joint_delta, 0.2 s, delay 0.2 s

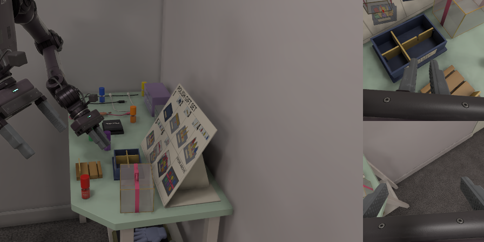R joints 42 126 -47 144 -38 -14 -48, 407 -401 368, 67 -13 -73, -19 -98 0, 110. L joints 4 51 -65 119 19 -42 -140, 405 92 92, 67 -28 -68, -38 -92 0, 18. Torso joints 845. Base. Camera 701 -1079 741, -2 91 -42, 100 5 6

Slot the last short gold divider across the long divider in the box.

L522576501509347626524500
